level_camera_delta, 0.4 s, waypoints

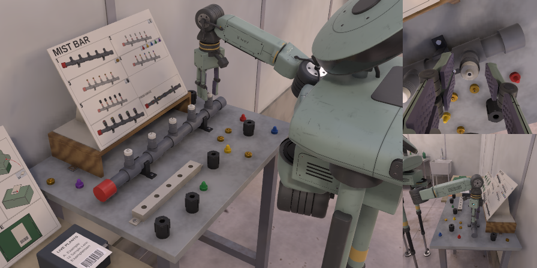R 25 687 1370, 0 100 0, 82 0 57, 38. Base. Camera 798, 0 53 85, 100 0 0

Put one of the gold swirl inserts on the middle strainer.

R524487473500499500500 B500500500
